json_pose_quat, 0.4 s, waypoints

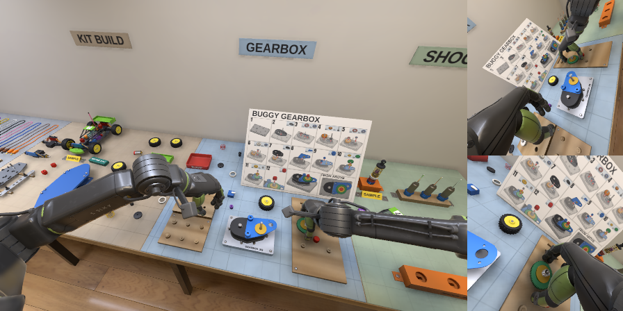R 500 -139 26, -1 0 -100, 100 0 -1, 69, tips 15 5 125, 24 89 126, 6 89 126, -10 40 63, -21 39 56. L 421 154 143, 2 0 -100, -79 62 -1, 24, tips 15 -27 125, 24 -66 125, 6 -66 125, -10 -40 66, -22 -39 60. Base. Camera 106 18 624, 74 16 -65, 21 -98 0
{"right": {"position": [0.500, -0.139, 0.026], "rotation": [0.003, -0.705, -0.709, 0.004], "gripper": 0.069, "thumb": [0.015, 0.005, 0.125], "index": [0.024, 0.089, 0.126], "middle": [0.006, 0.089, 0.126], "ring": [-0.010, 0.040, 0.063], "little": [-0.021, 0.039, 0.056]}, "left": {"position": [0.421, 0.154, 0.143], "rotation": [0.007, -0.438, 0.899, -0.004], "gripper": 0.024, "thumb": [0.015, -0.027, 0.125], "index": [0.024, -0.066, 0.125], "middle": [0.006, -0.066, 0.125], "ring": [-0.010, -0.040, 0.066], "little": [-0.022, -0.039, 0.060]}, "base": [0.000, 0.000, 0.000]}

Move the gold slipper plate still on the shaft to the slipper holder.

{"right": {"position": [0.500, -0.139, 0.029], "thumb": [0.015, 0.004, 0.124], "ring": [-0.010, 0.040, 0.066], "little": [-0.022, 0.039, 0.060]}, "left": {"position": [0.422, 0.154, 0.143], "index": [0.024, -0.067, 0.125], "ring": [-0.010, -0.040, 0.067], "little": [-0.021, -0.039, 0.060]}}
